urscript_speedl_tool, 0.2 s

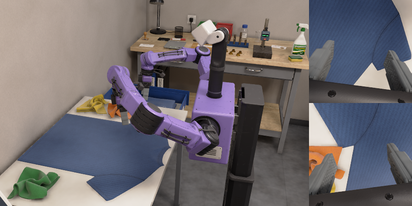R -43 818 1679, -10 99 -8, 12 -7 -99, 81. L -121 739 1293, 10 99 9, 12 8 -99, 81. Base. Camera 1159, 1 46 89, 100 -2 0

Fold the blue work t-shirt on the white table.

speedl(in_tool([0.030, -0.049, 0.059, -0.17, -0.14, -0.60]), a=5) # right
rq_move(42) # right
speedl(in_tool([-0.067, 0.115, 0.023, 0.13, 0.19, -0.61]), a=5) # left
rq_move(43) # left
set_base([0.000, 0.000, 0.00])
